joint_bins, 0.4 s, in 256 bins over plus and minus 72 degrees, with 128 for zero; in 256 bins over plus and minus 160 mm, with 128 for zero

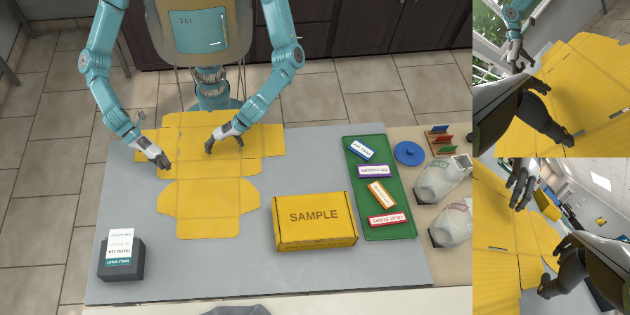R joints 39 33 -38 83 65 -43 -32, 579 -161 822, 22 17 -96, 64 72 27, 27, tips 16 18 109, 16 76 109, 6 43 74. L joints 47 16 -40 77 64 -76 -53, 514 64 824, 3 0 -100, -10 100 0, 96, tips 15 12 123, 21 -106 124, 4 -106 125. Torso joints 306. Base. Camera 1277 122 1950, -54 -2 -84, 5 100 -5

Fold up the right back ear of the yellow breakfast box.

142 122 123 104 151 108 91 77 128 124 128 127 132 128 128 128 129 131 121 123 112 128 128 117 255 128 128 128 128 128 128 128 128 128 128 128 128 128
